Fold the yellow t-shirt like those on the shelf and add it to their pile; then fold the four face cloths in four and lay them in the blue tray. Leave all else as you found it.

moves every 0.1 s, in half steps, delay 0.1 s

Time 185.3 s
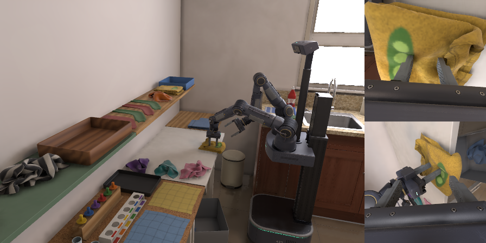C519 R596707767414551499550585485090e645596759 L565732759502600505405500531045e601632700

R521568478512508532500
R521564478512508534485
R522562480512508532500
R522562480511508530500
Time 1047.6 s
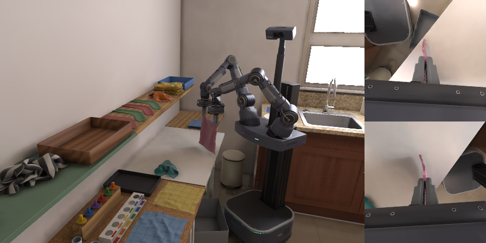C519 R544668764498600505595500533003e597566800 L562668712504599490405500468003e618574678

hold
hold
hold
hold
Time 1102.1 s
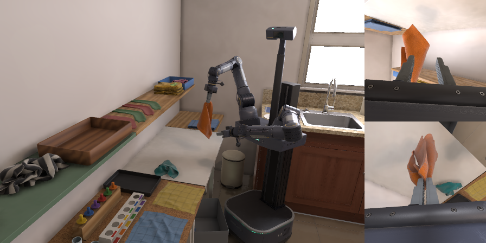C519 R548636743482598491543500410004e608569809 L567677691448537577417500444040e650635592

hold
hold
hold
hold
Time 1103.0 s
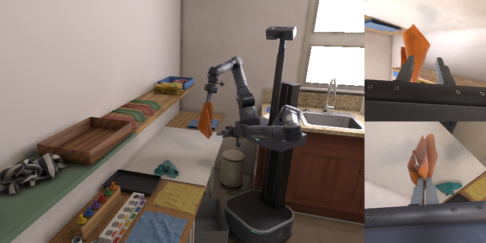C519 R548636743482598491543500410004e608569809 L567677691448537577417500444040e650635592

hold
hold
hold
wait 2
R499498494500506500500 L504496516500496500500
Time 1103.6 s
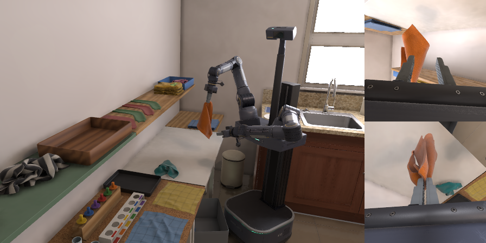C519 R548636743482598491543500410004e608569809 L567677691448537577417500444040e650635592

R495498487500512500500 L504494531500490500497
R490500482500518500500 L505494537501488502500
R487500479500522500500 L505496537503488501500
R485498476501526502500 L507494536503490501500
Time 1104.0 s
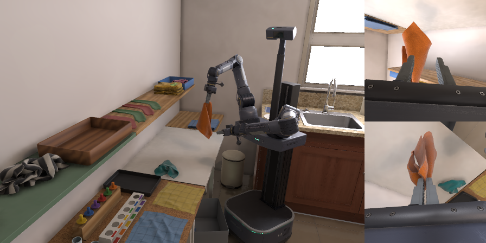C519 R545636740481598494530500405004e608563801 L567676699442536573422500437037e642623596

R485496474499528503500 L507494536501490502500
R485498474498530501500 L506494534501488502500
R485498474500528500500 L507494536500488500500
R485498474500526500500 L507494536500488500500
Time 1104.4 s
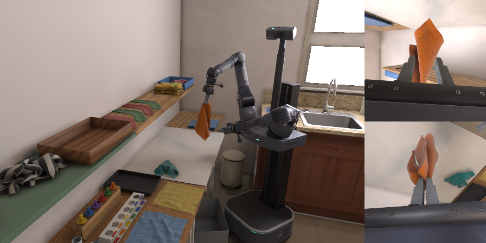C519 R542636734480598498511500401004e610556787 L568675706436536568427500432037e632612604

R485498476500526500500 L505494537501488502497
R488498481498522501500 L505496537501488502500
R494498485500516500500 L505496533501490502500
R497498493500510500500 L505496522
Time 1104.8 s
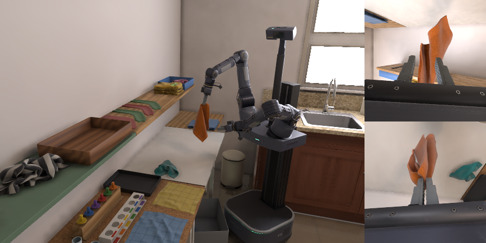C519 R539636730480598501497500400004e611553774 L569674713431534563433500426034e622607614

hold
hold
hold
hold
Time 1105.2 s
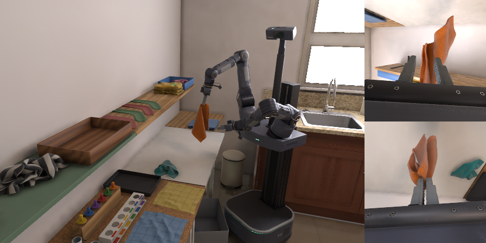C519 R539636730480598501496500400004e611553773 L569674713430534563433500426034e621607615

hold
hold
hold
hold
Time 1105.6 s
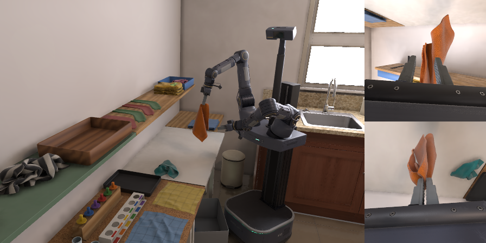C519 R539636730480598501496500400004e611553773 L569674713431534563433500426034e621607615

hold
hold
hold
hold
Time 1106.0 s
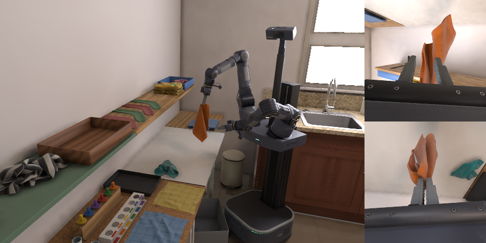C519 R539636730480598501496500400004e611553773 L569674713431534563433500426034e621607615

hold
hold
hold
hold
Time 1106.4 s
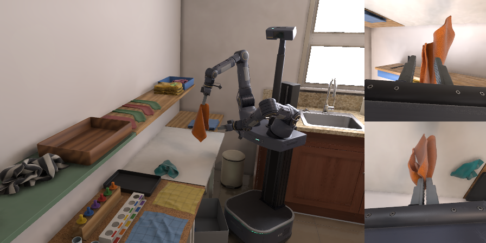C519 R539636730480598501496500400004e611553773 L569674713431534563433500426034e621607615

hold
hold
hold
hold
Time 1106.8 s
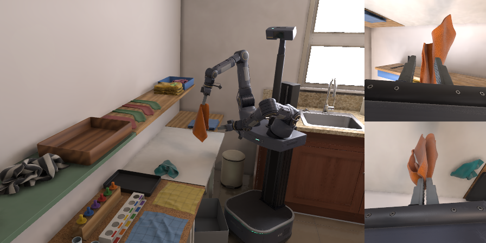C519 R539636730480598501496500400004e611553773 L569674713431534563433500426034e621607615

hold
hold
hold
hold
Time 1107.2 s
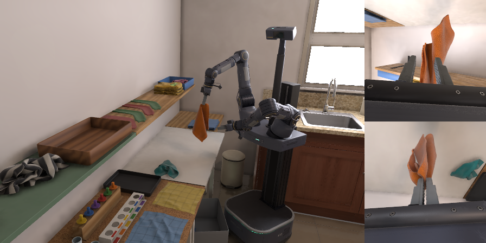C519 R539636730480598501496500400004e611553773 L569674713431534563433500426034e621607615

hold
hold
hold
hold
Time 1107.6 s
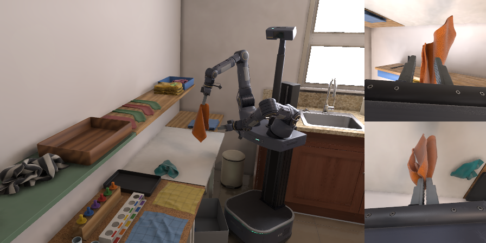C519 R539636730480598501496500400004e611553773 L569674713431534563433500426034e621607615

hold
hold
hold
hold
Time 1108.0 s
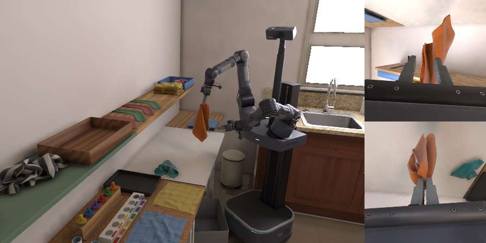C519 R539636730480598501496500400004e611553773 L569674713431534563433500426034e621607615

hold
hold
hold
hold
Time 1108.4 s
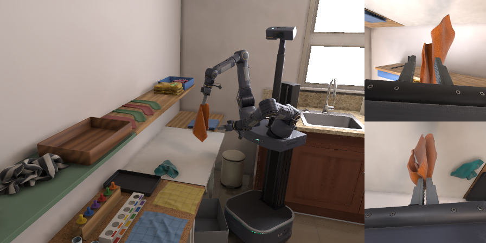C519 R539636730480598501496500400004e611553773 L569674713431534563433500426034e621607615

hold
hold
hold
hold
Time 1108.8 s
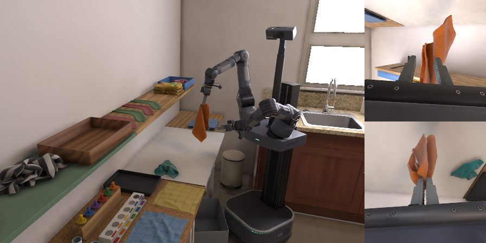C519 R539636730480598501496500400004e611553773 L569674713431534563433500426034e621607615

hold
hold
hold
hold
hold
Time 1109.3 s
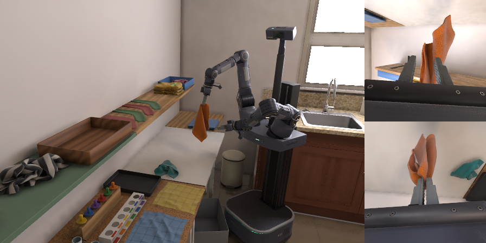C519 R539636730480598501496500400004e611553773 L569674713431534563433500426034e621607615

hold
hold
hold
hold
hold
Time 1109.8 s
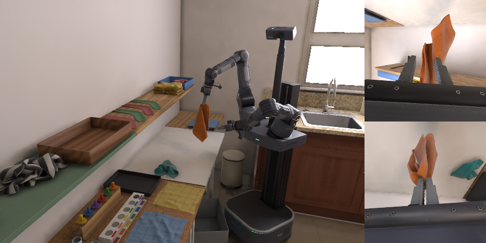C519 R539636730480598501496500400004e611553773 L569674713431534563433500426034e621607615

L481510526503500501497
L456522549503500503494e447544534
L442528564503502503500e439552546
L443526561503502503500e446548547
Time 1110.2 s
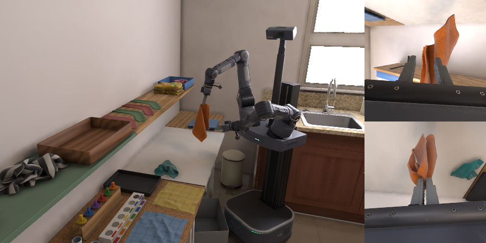C519 R539636730480598501496500400004e611552773 L561678721430532564432500426034e613614621

L456518549e460532543
L468508533e474516531
L476504525
L477504523
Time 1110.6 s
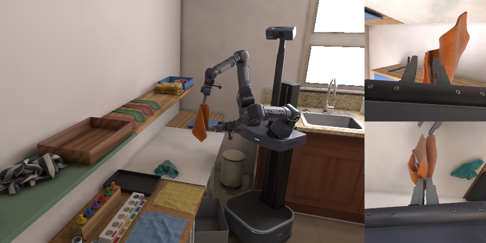C519 R539636730480598501496500400004e611552773 L553681730430531565432501427028e606618628

L476506525
L477504523
L487502514
hold
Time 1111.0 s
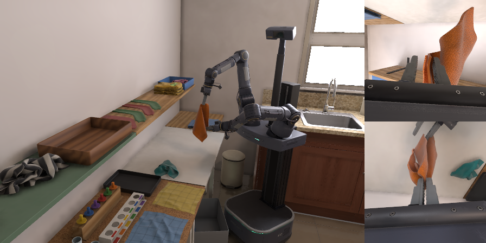C519 R539636730480598501496500400004e611552773 L548682734431531565432501427028e603619633

R504498498 L502498499
hold
hold
hold
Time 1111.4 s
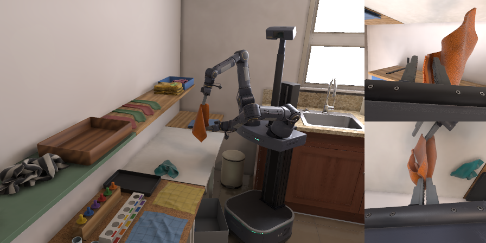C519 R539636730480598501496500400004e611552773 L548682734431531565432501427028e603619633

hold
L502496499
hold
hold
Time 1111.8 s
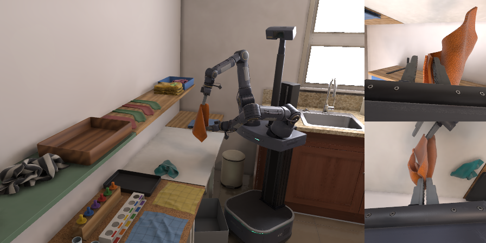C519 R539636730480598501496500400004e611552773 L548682733430531565432500427028e603619633

hold
hold
hold
hold
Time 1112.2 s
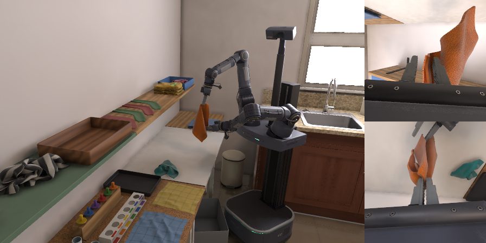C519 R539636730480598501496500400004e611552773 L548682734431531565432500427028e603619633

hold
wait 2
L502498499500500500472
hold
hold
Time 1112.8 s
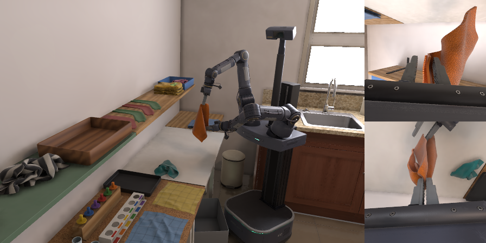C519 R539636730480598501496500400004e611552773 L548682733431531565432501427028e603619633

hold
hold
hold
hold
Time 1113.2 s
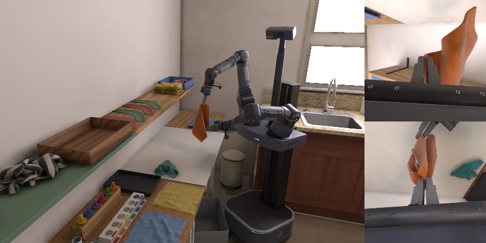C519 R539636730480598501496500400004e611552773 L548682733431531565432501427003e603619633

hold
hold
hold
hold
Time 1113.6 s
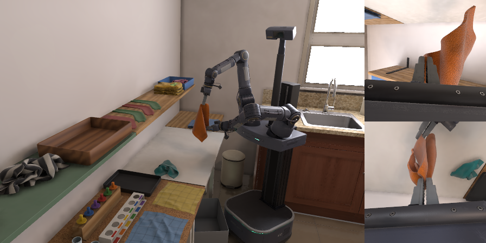C519 R539636730480598501496500400004e611552773 L548682733431531565432501427003e603619633

R494500507499490503500 L512492486491506493500
R487502514500476504500 L519482472483512486500
R484502518499470507500 L522476465479516481500
R484500518499470507500 L522478465478516479500
